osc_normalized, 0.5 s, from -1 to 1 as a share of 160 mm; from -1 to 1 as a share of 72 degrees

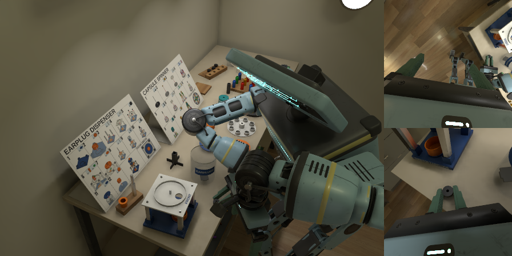R 340 -53 26, 77 4 -63, 5 -100 -1, 25. L 398 291 356, 0 -1 -100, 0 -100 1, 110. Base. Camera 633 701 1048, -18 -75 -63, -97 23 1

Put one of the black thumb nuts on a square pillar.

[-0.001, 0.001, -0.069, 0.000, 0.000, 0.000, 0.73, 0.000, 0.000, 0.000, 0.000, 0.000, 0.000, -1.00, 0.000, 0.000, 0.000]
